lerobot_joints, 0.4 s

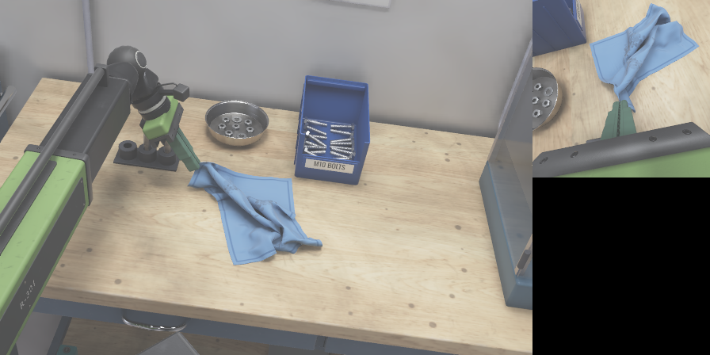R joints 48 205 -31 -88 87, 437 -636 58, -37 -37 -86, -71 71 0, 1. Torso joints 677. Camera -464 24 987, 54 -53 -65, -63 -77 10
{"j1.pos": 48.4, "j2.pos": 204.8, "j3.pos": -31.1, "j4.pos": -88.2, "j5.pos": 87.1, "grip.pos": 1, "t1.pos": 677.2}

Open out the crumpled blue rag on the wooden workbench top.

{"j1.pos": 53.8, "j2.pos": 224.2, "j3.pos": -16.9, "j4.pos": -87.4, "j5.pos": 81.6, "grip.pos": 0, "t1.pos": 678.1}
